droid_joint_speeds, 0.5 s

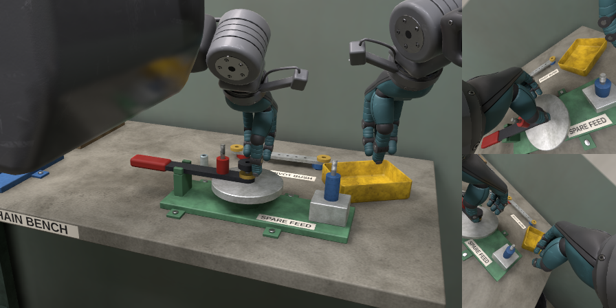R joints 18 64 -34 124 44 -61 32, 474 -258 125, -1 0 -100, 95 30 -1, 12, tips 15 33 124, 21 60 125, 4 60 125, -12 60 122. L joints 62 10 -90 96 25 -90 92, 478 -81 83, -1 0 -100, -100 -9 1, 45, tips 17 -14 125, 21 -74 125, 4 -74 125, -12 -75 122. Torso joints 462. Base. Camera -218 -278 383, 87 31 -38, 34 -94 1

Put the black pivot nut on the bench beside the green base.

[0.00, 0.01, 0.00, 0.00, 0.00, 0.00, 0.00, 0.88, 0.000, 0.000, 0.000, 0.000, 0.000, 0.000, 0.000, 0.000, 0.000, 0.000, 0.000, 0.000, -0.01, 0.08, -0.05, 0.22, -0.02, -0.11, 0.11, 0.59, -0.002, -0.002, 0.000, 0.000, 0.000, 0.000, 0.000, 0.000, 0.000, 0.000, 0.000, 0.000, 0.000, 0.000, 0.000, 0.000]
